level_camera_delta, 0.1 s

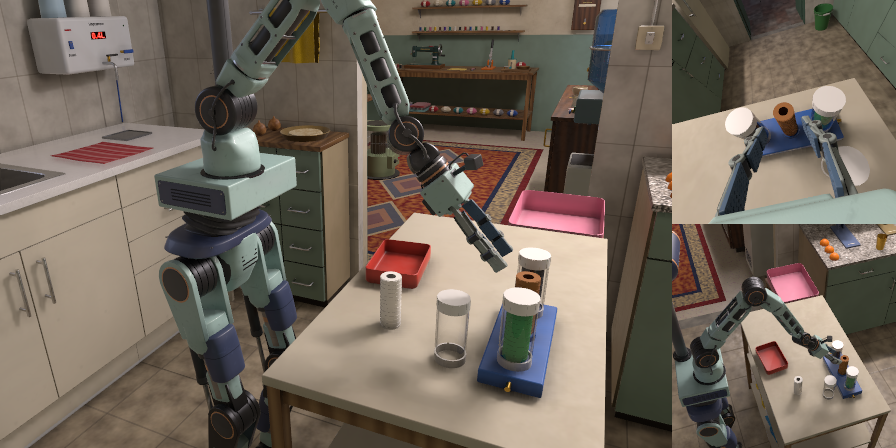R 294 431 913, 61 74 -28, -42 -1 -91, 62. Base. Camera 627, -1 37 93, 100 2 0

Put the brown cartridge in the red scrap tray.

R504505498 B500500500
